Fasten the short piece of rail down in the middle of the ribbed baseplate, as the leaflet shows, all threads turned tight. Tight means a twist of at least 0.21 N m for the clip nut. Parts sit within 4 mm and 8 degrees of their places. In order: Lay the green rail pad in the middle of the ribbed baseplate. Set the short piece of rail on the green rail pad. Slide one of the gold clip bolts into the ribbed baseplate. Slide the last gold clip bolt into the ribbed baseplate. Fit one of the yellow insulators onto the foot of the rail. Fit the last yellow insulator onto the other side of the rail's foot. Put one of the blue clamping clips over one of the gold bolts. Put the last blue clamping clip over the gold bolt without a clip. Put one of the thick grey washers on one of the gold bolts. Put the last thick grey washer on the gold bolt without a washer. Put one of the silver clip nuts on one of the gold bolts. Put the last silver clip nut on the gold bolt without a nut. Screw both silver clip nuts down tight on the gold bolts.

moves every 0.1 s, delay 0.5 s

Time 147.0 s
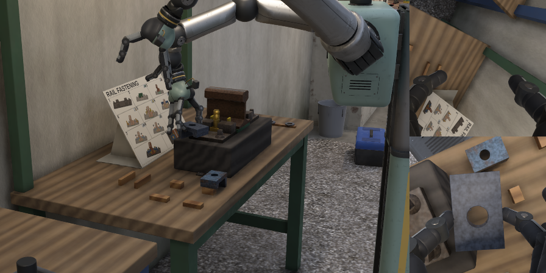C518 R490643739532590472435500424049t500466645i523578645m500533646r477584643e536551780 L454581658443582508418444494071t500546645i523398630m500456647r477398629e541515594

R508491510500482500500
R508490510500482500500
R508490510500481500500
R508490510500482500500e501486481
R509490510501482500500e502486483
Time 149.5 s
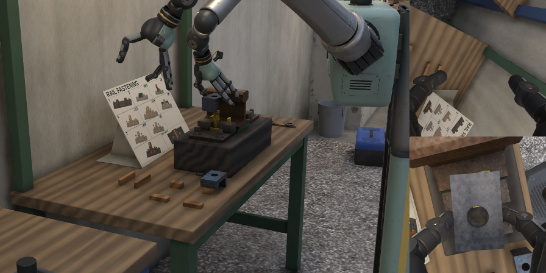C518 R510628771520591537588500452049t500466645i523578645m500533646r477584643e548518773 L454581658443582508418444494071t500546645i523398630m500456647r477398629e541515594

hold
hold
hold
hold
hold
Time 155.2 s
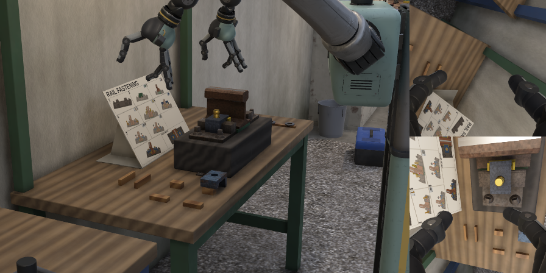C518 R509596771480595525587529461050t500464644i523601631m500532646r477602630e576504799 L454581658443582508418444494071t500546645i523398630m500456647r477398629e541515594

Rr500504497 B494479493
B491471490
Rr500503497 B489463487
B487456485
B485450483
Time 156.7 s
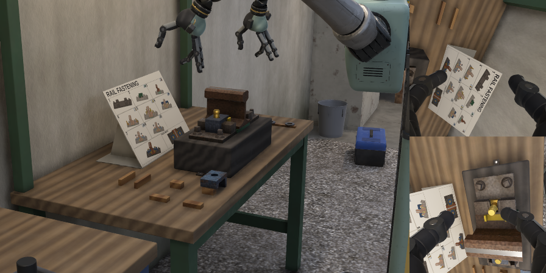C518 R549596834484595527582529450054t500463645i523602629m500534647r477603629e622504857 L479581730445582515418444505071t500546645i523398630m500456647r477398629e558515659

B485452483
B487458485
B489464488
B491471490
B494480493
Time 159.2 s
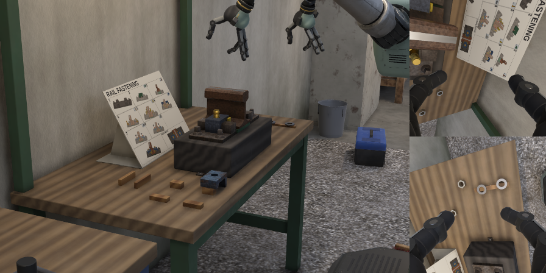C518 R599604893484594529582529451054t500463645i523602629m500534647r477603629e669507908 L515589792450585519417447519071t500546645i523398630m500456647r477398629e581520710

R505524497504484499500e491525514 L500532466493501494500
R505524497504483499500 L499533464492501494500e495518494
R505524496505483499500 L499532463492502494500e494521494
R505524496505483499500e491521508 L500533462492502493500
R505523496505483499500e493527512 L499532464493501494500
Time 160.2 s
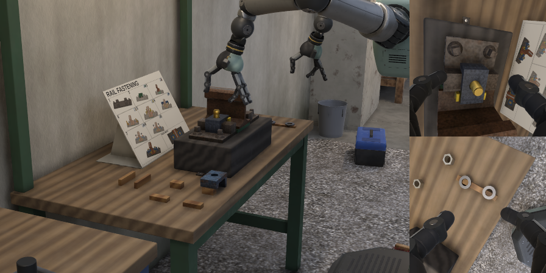C518 R603633889469591529595527516054t500463645i523602629m500534647r477603629e660528918 L513626751471596497410473535071t500546645i523398630m500456647r477398629e578539698

R504524497507484499500e496532507 L499534467494501495500
R504525497507484500500e497530506 L499534471495501495500e493521506
R504526498507484500500e500531506 L498532477496501496500e493521506
R503528498508484499500e506537508 L499529483497501497500e494520508
R502528498508484499500e511541509 L499522491498501499500e495517508
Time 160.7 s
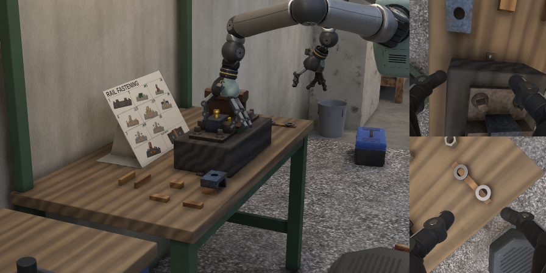C518 R605646887462588529585521548054t500463645i523602629m500534647r477603629e656542922 L512645731482597485409489540071t500546645i523398630m500456646r477398629e576550697

R499529499508485500500e511537508 L500511497e497510506
R497529501507486500500e515531507 Le498504504
R495523503506489500500e515525507
R494518504504492500500e513517505
R495510503 L501499500
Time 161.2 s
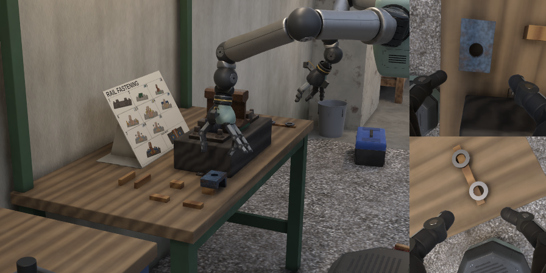C518 R606661886455585529566510574054t500463645i523602629m500534647r477603629e657561926 L510663718489597477409500542071t500546645i523398630m500456647r477398629e573560699

hold
R501499499500499500500
hold
L501500499
L500506495
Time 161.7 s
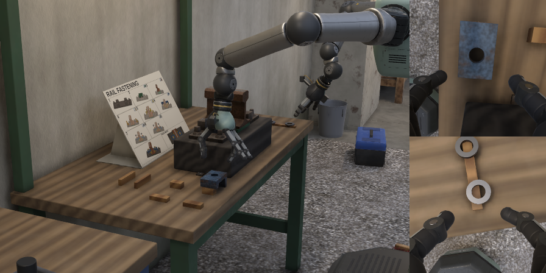C518 R603674887451582529550500587054t500463645i523602629m500534647r477603629e663573928 L510665718489597477409499542071t500546645i523398630m500456647r477398629e573560699

L499514491e498512502
L498519490e499517502
L498521491
L498519494
L499516496t500499500i500499499m500502500
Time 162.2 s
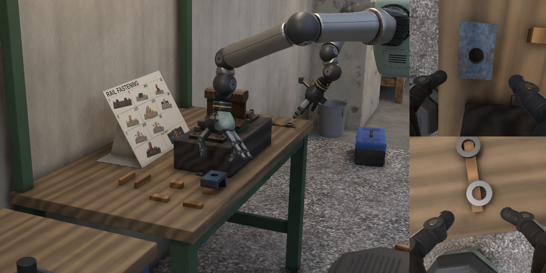C518 R603675887451582528549500587054t500463645i523602629m500534647r477603629e663572928 L510666717489597477409499542071t500546645i523398630m500456647r477398629e573561699

L500511497t500495500m500505500
L501506498t500492500m500509500
Lt500489500m500511500
Lt500488500m500511500
Lt500497500m500505500
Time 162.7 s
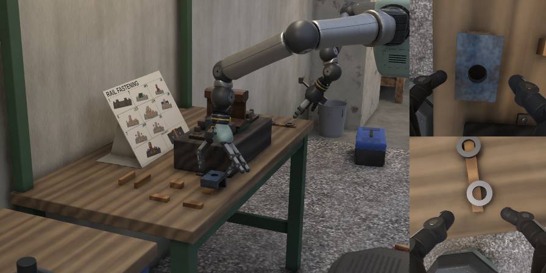C518 R603675887451582528549500587054t500463645i523602629m500534647r477603629e663572928 L508676713489597477409500542071t500546645i523398630m500456646r477398629e572568700

Lt500490498i500501500m500518496r500503503
Lt500480494i500503503m500534488r500506505
Lt500472491i500506505m500542482r500506505
Li500506505m500541483r500506505
Lt500471490i500507505m500544481r500506505
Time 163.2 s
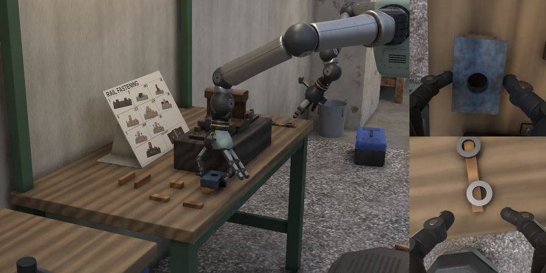C518 R603675887451582528549500587054t500463645i523602629m500534647r477603629e663572928 L508679712489597477409500542052t500536645i523399631m500466647r477398629e572569701

Lt500471491r500506505
L501497501i500503502r500506504
L501491501
L501482501i500499499r500503502
L501469501r500504503
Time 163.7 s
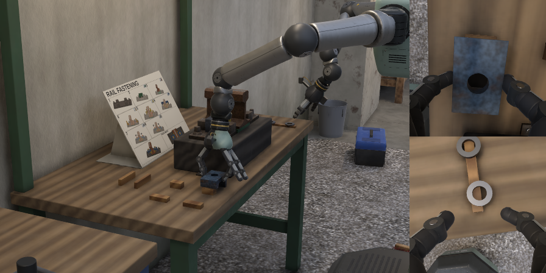C518 R603675887451582528549500587054t500463645i523602629m500534647r477603629e663572928 L508679712489597477409500542049t500534644i523406636m500468646r477404635e572569701

R502499501 L502456503499500500500
L503448506r500502501
L503445507r500499499
L503443508500500500500
L503443510e502477501
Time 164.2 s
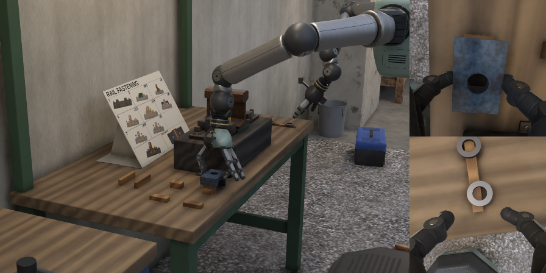C518 R603675887451582528549500587054t500463645i523602629m500534647r477603629e663572928 L508676712489597477409500542049t500534644i523414642m500468646r477411640e573566699

L504444511e501472505
L504443512e500465510
L504444514e501457515
L505446518e503454519
L507451524e502458523
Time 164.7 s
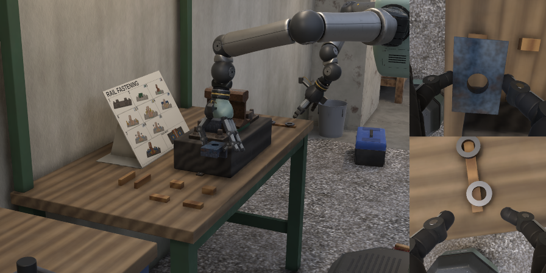C518 R603675887451582528549500587054t500463645i523602629m500534647r477603629e663572928 L509649715489597477409500542049t500534644i523416643m500468646r477416643e576555695

L509456533e501462527
L511466542e498470531
L512477547e496479532
L513487551e494484535
L514493553e493487537
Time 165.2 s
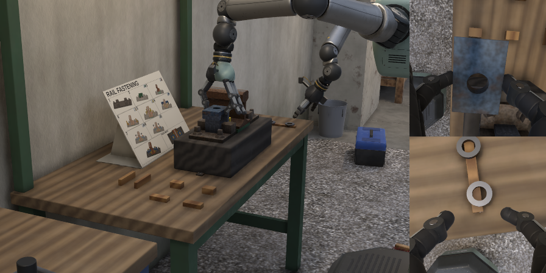C518 R603675887451582528549500587054t500463645i523602629m500534647r477603629e663573928 L511619724489597477409500542049t500534644i523416643m500468646r477416643e578534701

L514496553e495486540
L514497553e496486543
L514497552e496492542
L513496552e496497541
L513497552e499496545
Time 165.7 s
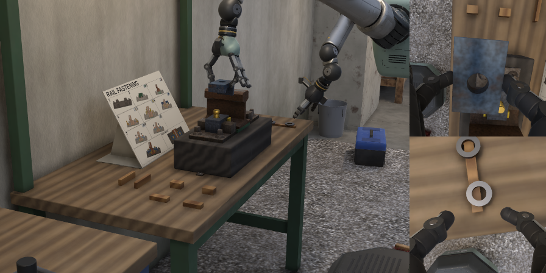C518 R603675887451582528549500587054t500463645i523602629m500534647r477603629e663573928 L516609746489597476409500542049t500534644i523416643m500468646r477416643e577522717

L514497552e502494547
L514498551e503498546
L514499552e502504547
L513503551e502509546
L512509549e502513545
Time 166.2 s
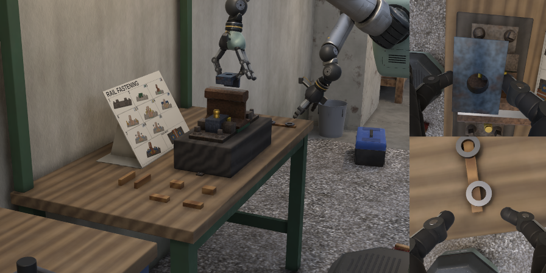C518 R603675887451582528549500587054t500463645i523602629m500534647r477603629e663573928 L523609778489597476409500542049t500534644i523416643m500468646r477416643e575517740

L511520541e500519540
L508531531e497524532
L503538515e493526520
L499537500e490524507
L497530492e491519500
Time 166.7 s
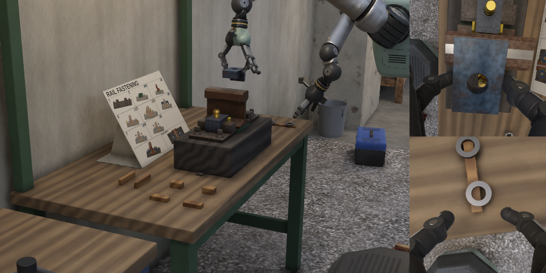C518 R603675888451582528549500587054t500463645i523602629m500534647r477603629e663573928 L529611804489597476409500542049t500534644i523416643m500468646r477416643e577520764

L497519491e494512499
L500507494
hold
hold
hold
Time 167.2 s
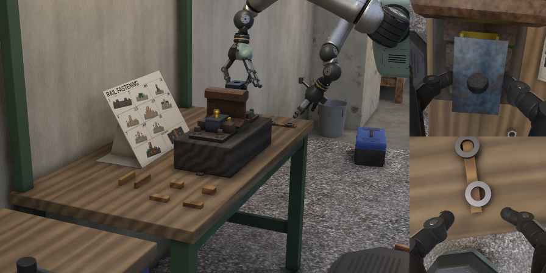C518 R603675888451582528549500587054t500463645i523602629m500534647r477603629e663573928 L531630815489597476409500542049t500534644i523416643m500468646r477416643e573532772

hold
hold
L500497498
hold
L501497498
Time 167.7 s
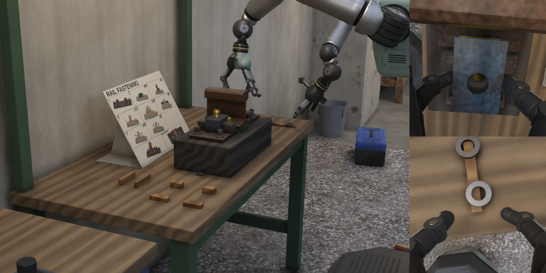C518 R603675888450582528549500587054t500463645i523602629m500534647r477603629e663573928 L530634813489597477409500542049t500534644i523416643m500468646r477416643e572533771

hold
hold
hold
L500497498501500499500
L499499498501500498500
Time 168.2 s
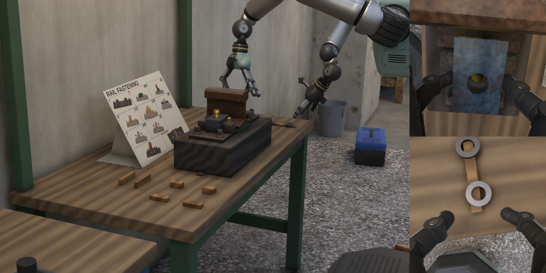C518 R603675888451582528549500587054t500463645i523602629m500534647r477603629e663573928 L530634813489597477409500542049t500534644i523416643m500468646r477416643e572533771

L500503498
L501505499
L501505499
L501505499
L502507499
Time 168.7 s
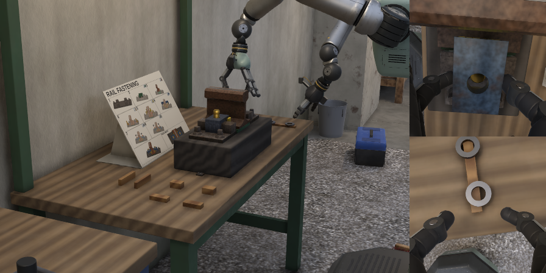C518 R603675888450582528549500587054t500463645i523602629m500534647r477603629e663573928 L529635812491597478409501542049t500534644i523416643m500468646r477416643e572533770

L502507499
L501508499
L500508499
L501509499
L501510499
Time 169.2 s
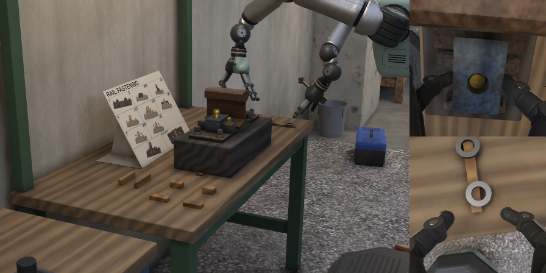C518 R603675888450582528549500587054t500463645i523602629m500534647r477603629e663573928 L529639813491597477409501542049t500534644i523416643m500468646r477416643e571536771

L501509499
L501506499
L501502499
hold
hold
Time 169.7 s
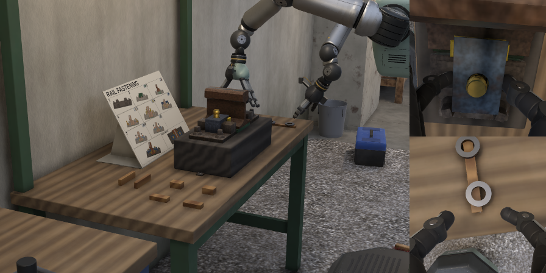C518 R603675888450582528549500587054t500463645i523602629m500534647r477603629e663573928 L529646813491597477409501542049t500534644i523416643m500468646r477416643e570540772

hold
R496507502
R491515504e503513499
R489518506500500501500e507517500
R490519506e503513499
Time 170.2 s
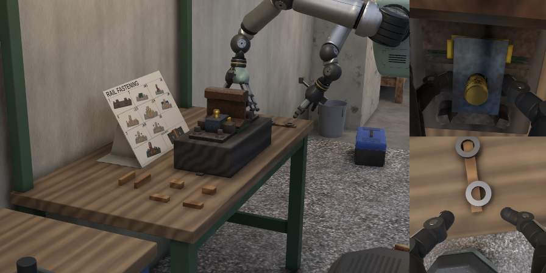C518 R603675888450582528549500587054t500463645i523602629m500534647r477603629e663573928 L529648813490597478409501542049t500534644i523416643m500468646r477416643e569542772

R490517506e498509497
R491515504500500500500e494507496
R493510503
R496506501
R499503500
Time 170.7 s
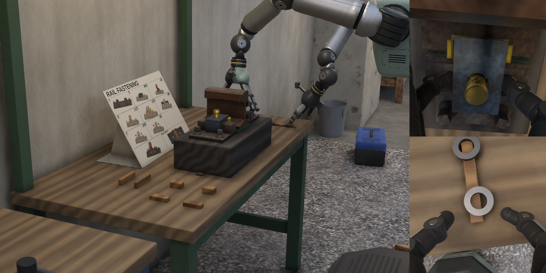C518 R598684891450582528549500587054t500463645i523602629m500534647r477603629e665578928 L529648813490597478409501542049t500534644i523416643m500468646r477416643e569542772

hold
hold
R501500500t500503500m500497500 L501500498t500485497i500497499m500524494r500497499
R501498500t500507500m500494500 Lt500501500i500499500m500501500r500499500
R501497499t500510500m500490500 Lm500499500
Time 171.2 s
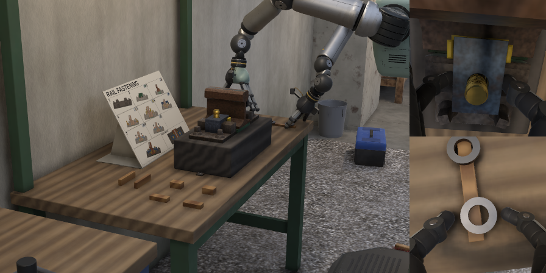C518 R595687892450582529549500587054t500463645i523602629m500535646r477603629e663580927 L529648813490597478409501542049t500534644i523416643m500468646r477416643e569542772

Rt500503500i500499501m500495500r500499501 Lt500501500i500502501r500502501
Rt500510498i500495504m500485497r500495504 Lt500501500i500501500r500501500
Rt500516496i500494505m500477493r500494505 Lt500501500i500499500m500500499r500501500
Rt500517495i500494505m500477492r500494505 Lt500506500i500495497m500496499r500495497
R500498499t500517495i500494505m500478492r500494505 Lt500510501i500489493m500491500r500488492
R500492499i500494505r500494505 Lt500512500i500489492m500491500r500487491
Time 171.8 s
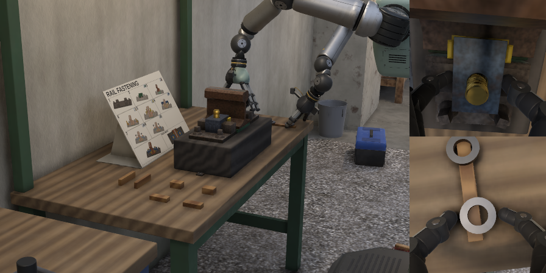C518 R596687892450582528549500587041t500469645i523602629m500528646r477603629e663580927 L529648813490597478409501542053t500536644i523415643m500465647r477415643e569542772

R500483499i500493505r500493505 L501498499t500512500i500491493m500495500r500488492
R497473496500499500500i500493504r500493504 L501488500t500510500i500492494r500491493
R493466490500497500500t500515496i500494504m500478493r500493504 L501475500t500503500i500492494r500493495
R486464481500495500500i500494504r500493504 L499462496502500502500t500498500
R480465474501492500500i500493504r500493504 L498455490504500503500t500495500r500498498
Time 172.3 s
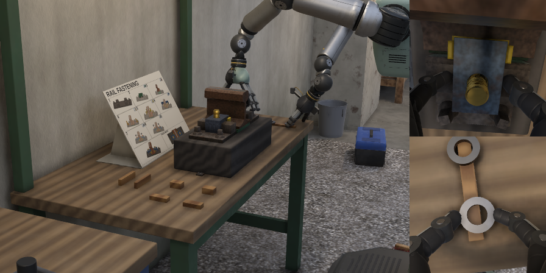C518 R595686892450582528549500587034t500473644i523594636m500524646r477595636e663579927 L529648812491597478409501542066t500542645i523408638m500458646r477408638e569542772

R475468469501490500500t500514496i500496502m500478493r500493504 L495452485506500505500i500498498r500499499
R473473466500489500500t500513496m500479493r500494503 L493451481507501507500t500498500i500498498m500502500e507467462
R472476465500489500500t500512497i500499500m500480494 L492452479508501508500t500496500m500505500
R473477465500489500500i500498501m500481494e474486481 L493453478508501508500t500495500
R472477464500488500500t500511497i500497501r500498500e474485482 L492454478508501508500m500505500
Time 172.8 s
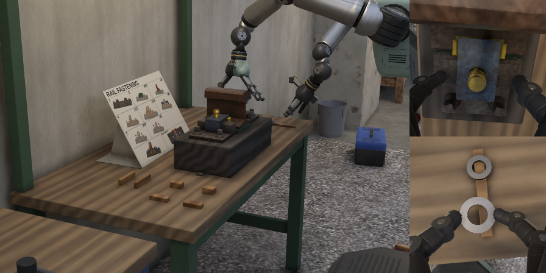C518 R591671887448582525544501590034t500473644i523586642m500525646r477585641e659572926 L529636812489597479410499543074t500549645i523399631m500457646r477399630e571532766

R472478465500487500500i500497501m500482494 L492457480507501507500t500495500m500505500
R472478465500487500500 L494465483505501506500t500495500
R471477465500487501500i500498501 L496474488503501504500t500495500
R472478466500487500500 L499486494i500498498m500506500r500499499
R472478466500487500500 Lt500499500m500501500r500498498
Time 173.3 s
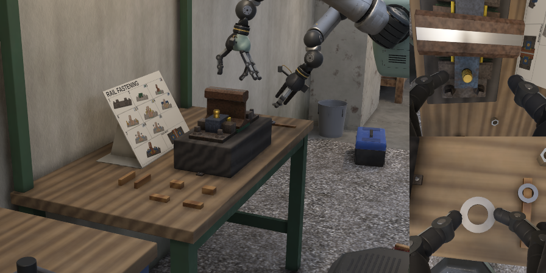C518 R575657868445582514525500597034t500473644i523581644m500525646r477579645e645564918 L524610802475597494412480542065t500543645i523400631m500460646r477399631e576516741

R472477466500488501500 Lt500498500m500503500
R472477465499488501500 Lt500499500i500496497m500498500r500497497
R472477465500488500500
R473478466500489500500 Li500498498
R472480465500489501500t500510497
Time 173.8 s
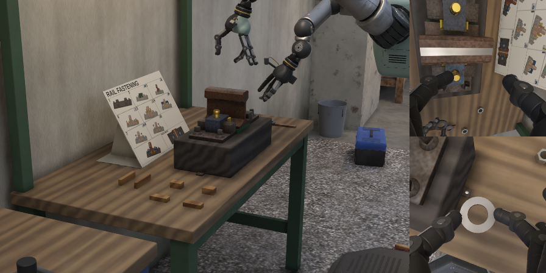C518 R559645849443582500500500600034t500473644i523578645m500525646r477577645e634559908 L521596795468595501414471542053t500538645i523400631m500466646r477399631e579513731

R472483464500490501500
R474492466500492500500
R478501470499493500500
R486510479
R494514490500499501500
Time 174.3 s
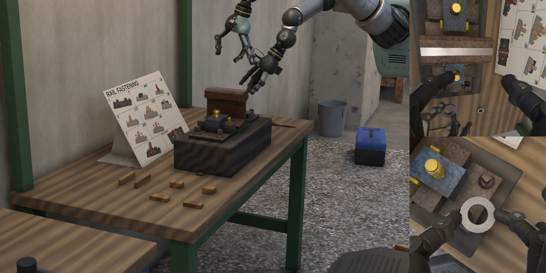C518 R543633829444582488478500598034t500473644i523578645m500525646r477577645e625554894 L521596795468595500414471542053t500537645i523397629m500465646r477400631e579513731

R500509497
hold
R502499501
hold
L501499500
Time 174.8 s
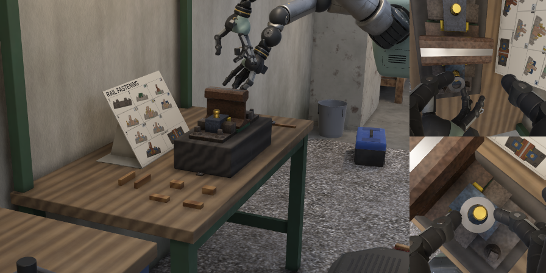C518 R531634813447582481466500594034t500473644i523578645m500525646r477577645e618557881 L521596795468595501414471542054t500537645i523398629m500465646r477400631e579513731

hold
L501499502
R501499502
L502499502
hold
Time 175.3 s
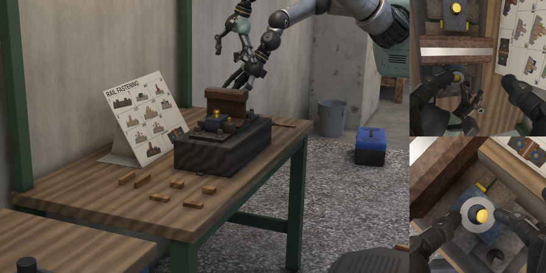C518 R531635813446582481466500594034t500473644i523578645m500525646r477577645e618557881 L521596795468595501414471542054t500537645i523398629m500465646r477400631e579513731

hold
hold
R502499501499500502500
R503500501499500504500
R503501502499500506500
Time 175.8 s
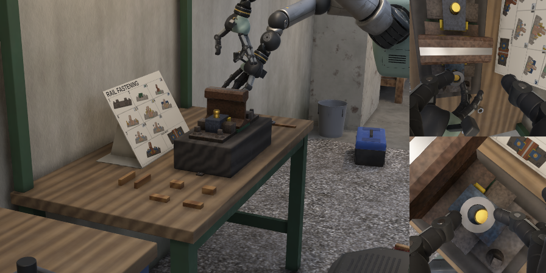C518 R531636813446582481466500594034t500473644i523578645m500525646r477577645e618557881 L521596796468595500414471542054t500537645i523398629m500465646r477400631e579513732

R503501503498500507500
R503501503498500507500
R502501502499500505500
R501502501499500503500
R501505500
R502507500
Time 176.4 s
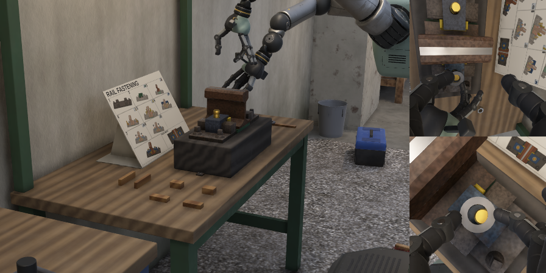C518 R531636814441578480466499594034t500473644i523578645m500525646r477577645e619559885 L521596796468595501414471542054t500537645i523398629m500465646r477400631e579513732

R502508500
R502509500
R502511500
R501509500
R502507500
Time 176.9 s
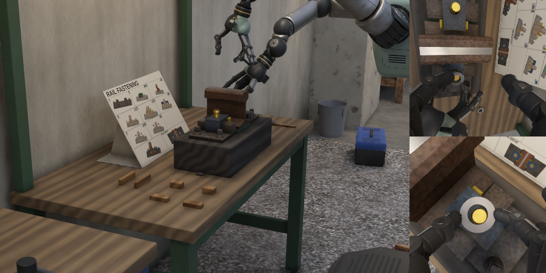C518 R531638814436574478466498594034t500473644i523578645m500525646r477577645e620562887 L521596796468595501414471542054t500537645i523398629m500465646r477400631e579513732

R502503500
hold
hold
Rt500506499m500490497
R501499500500501500500t500500501m500499500
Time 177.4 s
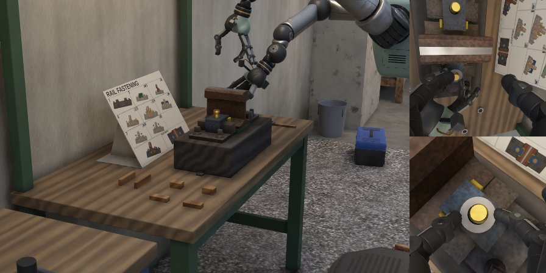C518 R531644815436574478466499594034t500473644i523578645m500525646r477577645e620565887 L521596796468595500414471542054t500537645i523398629m500465646r477400631e579513732

Rt500499500m500501500
hold
R501500500t500499500m500500499
Rt500498500i500502499m500501500r500502499
Rt500494500i500505498m500505500r500505498
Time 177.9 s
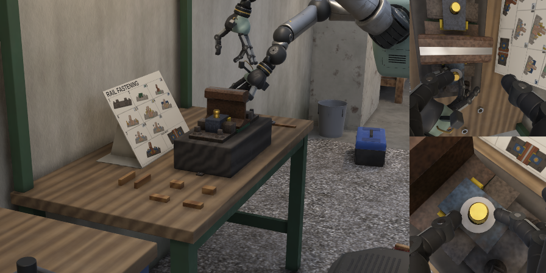C518 R531644814436574479467499594036t500473645i523578645m500526646r477577645e620565887 L521596796468595500414471542054t500537645i523398629m500465646r477400631e579513732

R502498501t500489500i500514492m500508500r500515493
R506489503t500488500i500515491r500515492
R511480507i500513491m500504500r500516490
R519480520500500499500t500498500i500512491r500511492
R525486533500501497500i500509493r500509493
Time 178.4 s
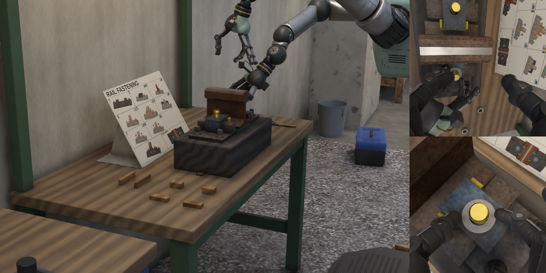C518 R531644814436574479467499594039t500471644i523579645m500528646r477579644e620565887 L521596796468595501414471542054t500537645i523398629m500465646r477400631e579513732

R527497541500503494500t500502500
R525506544500504493500i500504497r500503497
R524512544500505492500
R524514545500505491500
R524515545501505490500r500503497e520498521
